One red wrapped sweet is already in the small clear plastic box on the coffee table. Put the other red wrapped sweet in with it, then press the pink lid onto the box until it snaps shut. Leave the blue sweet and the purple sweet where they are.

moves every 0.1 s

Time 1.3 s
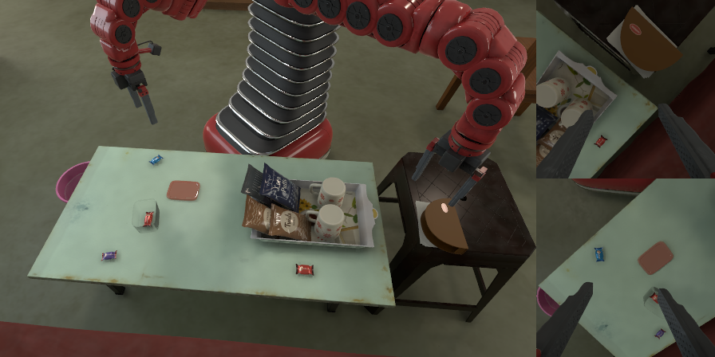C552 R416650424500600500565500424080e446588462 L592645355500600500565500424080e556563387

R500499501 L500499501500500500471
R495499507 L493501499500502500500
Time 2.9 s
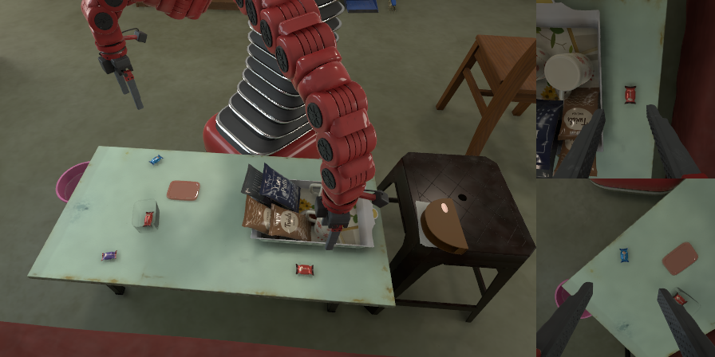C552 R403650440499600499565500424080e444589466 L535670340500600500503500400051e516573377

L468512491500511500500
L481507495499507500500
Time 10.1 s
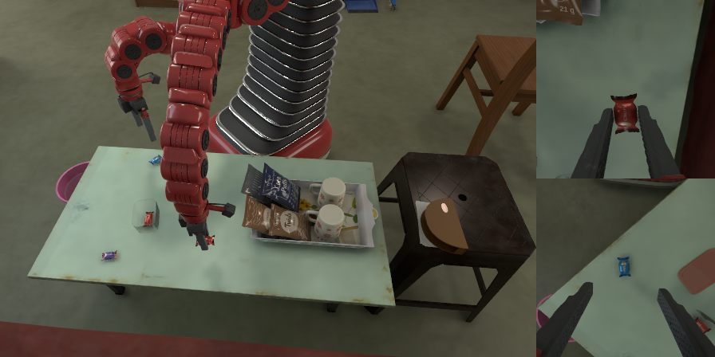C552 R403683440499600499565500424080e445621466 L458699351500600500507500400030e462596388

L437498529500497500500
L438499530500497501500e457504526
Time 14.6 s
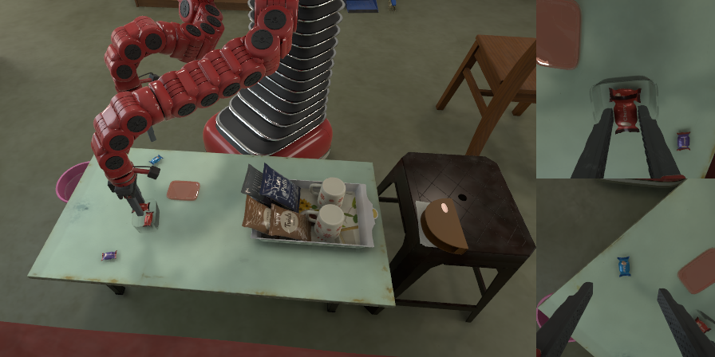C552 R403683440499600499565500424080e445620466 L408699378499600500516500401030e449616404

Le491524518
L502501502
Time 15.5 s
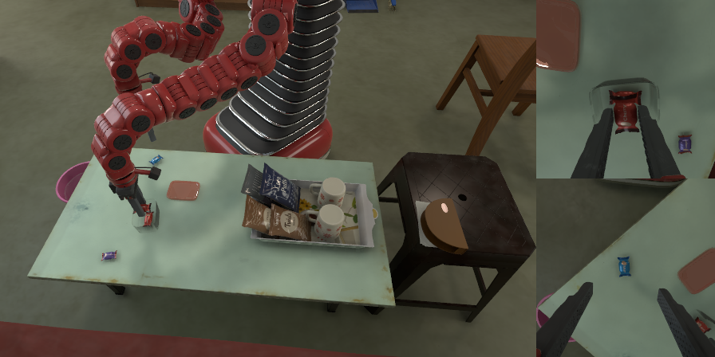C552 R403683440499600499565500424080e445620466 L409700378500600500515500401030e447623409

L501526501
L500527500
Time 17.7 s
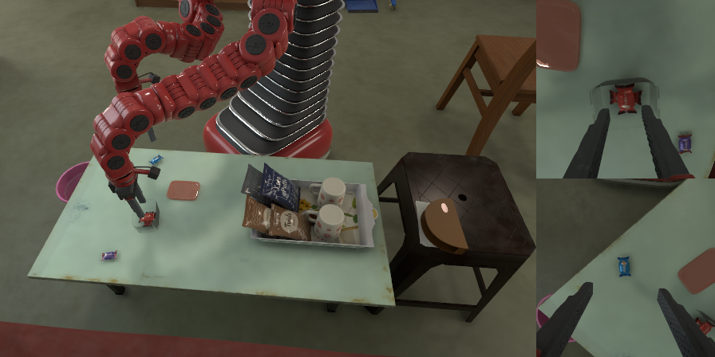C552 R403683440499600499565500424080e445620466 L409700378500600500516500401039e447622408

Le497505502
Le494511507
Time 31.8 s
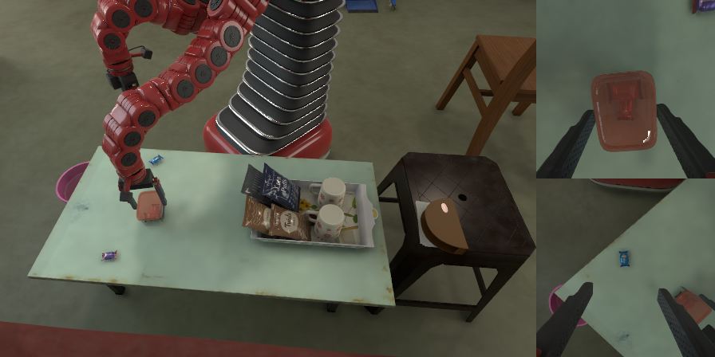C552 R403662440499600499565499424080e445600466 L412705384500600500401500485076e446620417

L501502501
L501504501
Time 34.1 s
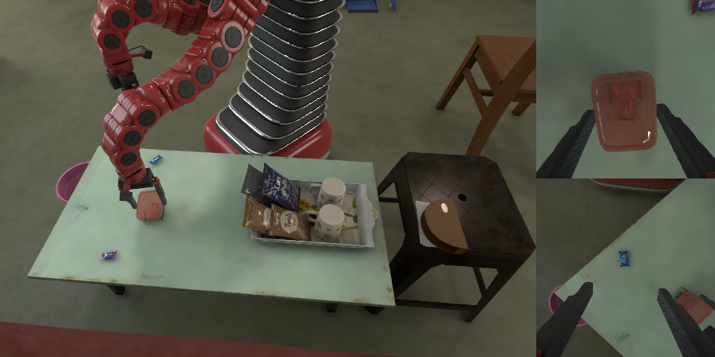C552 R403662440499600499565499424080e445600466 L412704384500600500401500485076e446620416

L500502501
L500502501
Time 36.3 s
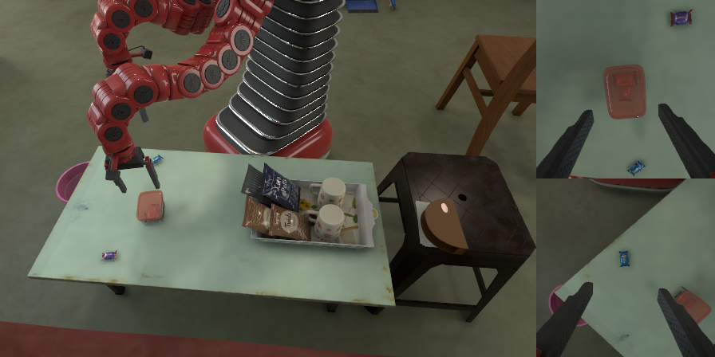C552 R403662440499600499565500424080e445600466 L412683384500600500401500485080e451615414

hold
hold
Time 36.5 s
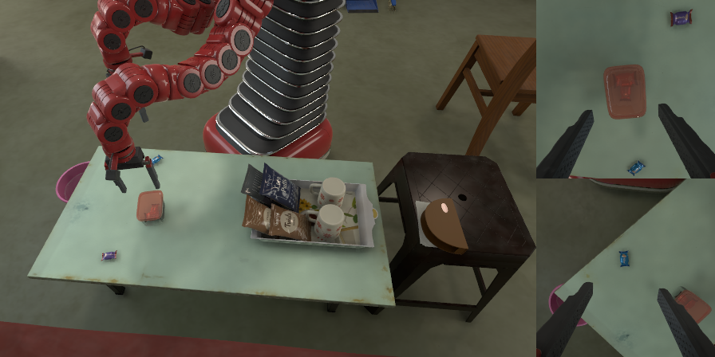C552 R403662440499600499565500424080e445600466 L412683384500600500401500485080e451615414

hold
hold
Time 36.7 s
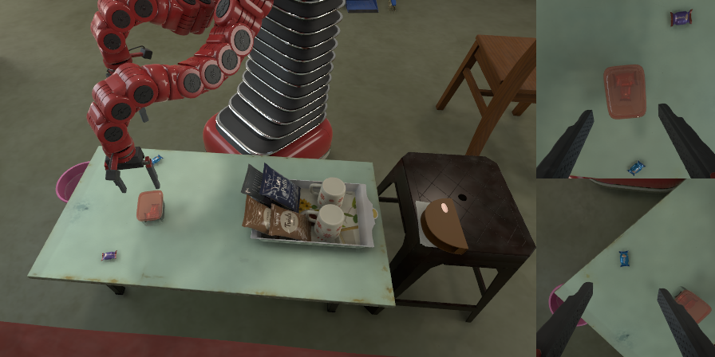C552 R403662440499600499565500424080e445600466 L412683384500600500401500485080e451615414

hold
hold
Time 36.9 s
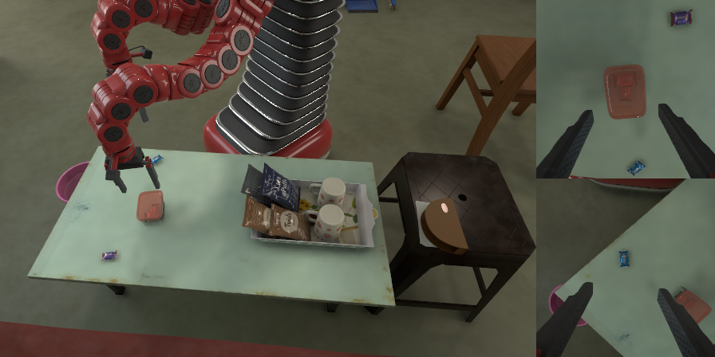C552 R403662440499600499565500424080e445600466 L412683384500600500401500485080e451615414

done
